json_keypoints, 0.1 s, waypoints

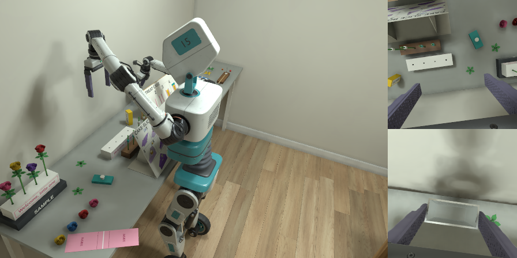R 665 -503 128, 36 -1 -93, -2 -100 0, 97. L 498 131 459, 0 0 -100, 0 100 0, 128. Base. Camera -357 1201 1175, 25 -78 -57, -93 -37 10
{"right": {"points": [622.6, -502.6, 240.4, 666.4, -444.5, 128.4, 664.3, -562.0, 128.3]}, "left": {"points": [498.1, 131.1, 578.8, 498.1, 205.1, 458.8, 498.2, 57.1, 458.9]}, "base": [0.0, 0.0, 0.000]}

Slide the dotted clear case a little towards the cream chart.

{"right": {"points": [614.8, -500.7, 246.5, 657.8, -443.0, 134.6, 657.7, -557.6, 134.2]}, "left": {"points": [498.2, 131.1, 578.8, 498.2, 205.0, 458.8, 498.3, 57.0, 458.8]}, "base": [-0.1, 0.0, 0.000]}
